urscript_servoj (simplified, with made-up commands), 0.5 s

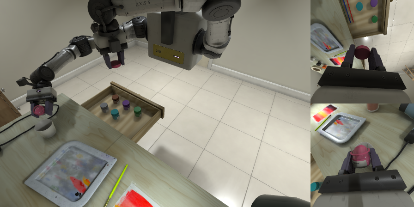R joints 76 39 -75 70 111 -34 143, 744 -196 179, 59 68 -44, 76 -65 0, 39. L joints 136 12 -118 87 136 -81 126, 496 18 366, 0 0 -100, -92 40 0, 38. Torso joints 184. Base. Camera 839 443 661, -59 -42 -69, -58 82 0
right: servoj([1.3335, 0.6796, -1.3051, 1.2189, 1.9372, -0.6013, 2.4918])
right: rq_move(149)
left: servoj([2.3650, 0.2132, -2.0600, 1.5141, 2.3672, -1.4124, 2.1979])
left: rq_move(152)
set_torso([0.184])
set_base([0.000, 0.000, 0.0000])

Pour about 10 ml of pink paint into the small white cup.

right: servoj([1.4662, 0.6077, -1.4419, 1.1261, 1.8387, -0.7997, 2.6459])
right: rq_move(176)
left: servoj([2.3653, 0.2133, -2.0597, 1.5158, 2.3677, -1.4117, 2.1991])
left: rq_move(255)
set_base([0.000, 0.000, -0.0001])
